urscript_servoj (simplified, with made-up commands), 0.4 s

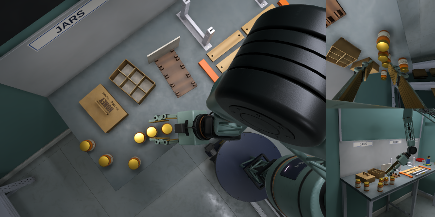R joints -22 54 141 -27 -55 -10, 602 366 133, 38 56 -73, -83 56 0, 62. Torso joints 323. Camera 577 350 1104, 8 -6 -99, -61 -80 0
servoj([-0.3823, 0.9412, 2.4555, -0.4731, -0.9661, -0.1770])
rq_move(165)
set_torso([0.323])

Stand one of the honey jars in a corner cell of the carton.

servoj([-0.3702, 0.9412, 2.4498, -0.5080, -0.9571, -0.1760])
